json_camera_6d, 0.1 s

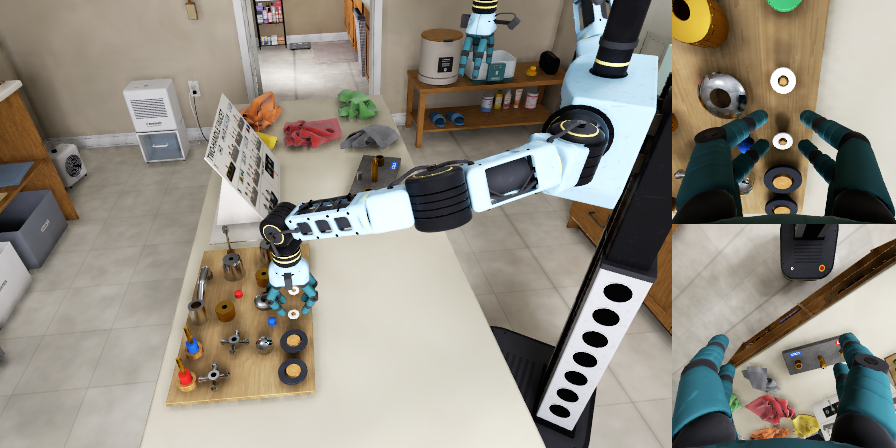R 377 -429 1198, 4 80 60, -50 54 -68, 112, tips 19 -66 131, 19 66 131, -19 66 131, -19 -66 131. L -94 176 982, 4 79 61, 100 -8 4, 33, tips 19 24 131, 19 -25 131, -19 -25 131, -19 24 131. Base. Camera 767, -4 -80 -61
{"right": {"position": [0.377, -0.429, 1.198], "rotation": [0.864, 0.277, -0.419, -0.501, 0.538, -0.678], "gripper": 0.112, "thumb": [0.019, -0.066, 0.131], "index": [0.019, 0.066, 0.131], "middle": [-0.019, 0.066, 0.131], "ring": [-0.019, -0.066, 0.131]}, "left": {"position": [-0.094, 0.176, 0.982], "rotation": [-0.075, -0.602, 0.795, 0.996, -0.078, 0.035], "gripper": 0.033, "thumb": [0.019, 0.024, 0.131], "index": [0.019, -0.025, 0.131], "middle": [-0.019, -0.025, 0.131], "ring": [-0.019, 0.024, 0.131]}, "base": [0.000, 0.000, 0.000]}

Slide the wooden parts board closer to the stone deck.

{"right": {"position": [0.377, -0.429, 1.198], "rotation": [0.864, 0.277, -0.420, -0.501, 0.537, -0.678], "gripper": 0.112, "thumb": [0.019, -0.066, 0.131], "index": [0.019, 0.066, 0.131], "middle": [-0.019, 0.066, 0.131], "ring": [-0.019, -0.066, 0.131]}, "left": {"position": [-0.093, 0.183, 0.988], "rotation": [-0.075, -0.603, 0.794, 0.996, -0.076, 0.036], "gripper": 0.032, "thumb": [0.019, 0.024, 0.131], "index": [0.019, -0.025, 0.131], "middle": [-0.019, -0.025, 0.131], "ring": [-0.019, 0.024, 0.131]}, "base": [0.000, 0.000, 0.000]}
